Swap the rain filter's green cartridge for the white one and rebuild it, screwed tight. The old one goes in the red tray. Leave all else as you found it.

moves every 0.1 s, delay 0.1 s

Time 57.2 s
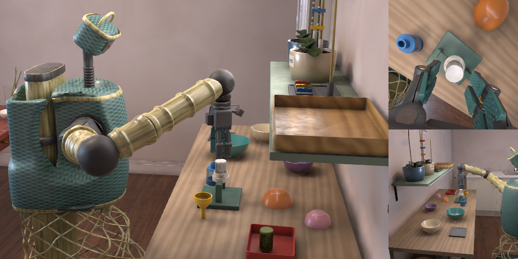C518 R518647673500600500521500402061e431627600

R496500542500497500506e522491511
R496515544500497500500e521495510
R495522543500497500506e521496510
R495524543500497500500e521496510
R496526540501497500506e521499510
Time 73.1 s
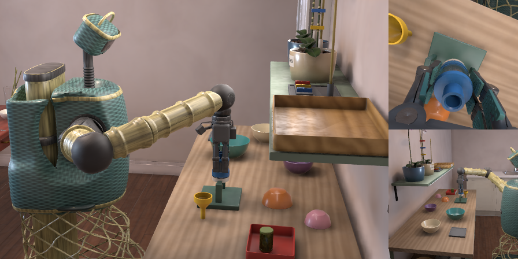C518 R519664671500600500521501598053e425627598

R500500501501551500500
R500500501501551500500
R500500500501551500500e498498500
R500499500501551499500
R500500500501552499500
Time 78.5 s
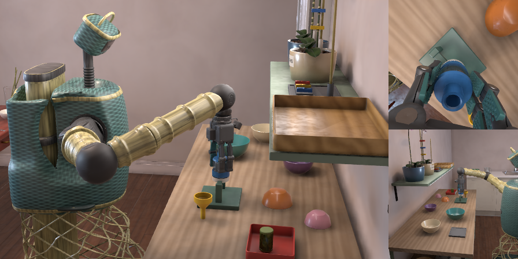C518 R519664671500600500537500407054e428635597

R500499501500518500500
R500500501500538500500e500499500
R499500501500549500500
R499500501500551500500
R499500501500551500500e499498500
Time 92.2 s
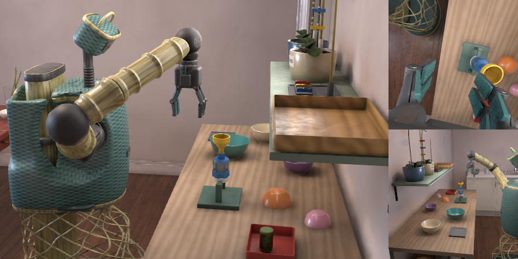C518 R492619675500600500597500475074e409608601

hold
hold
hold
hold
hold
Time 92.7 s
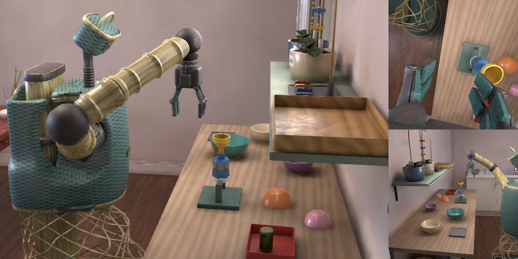C518 R492619675500600500597500475074e409608601

done
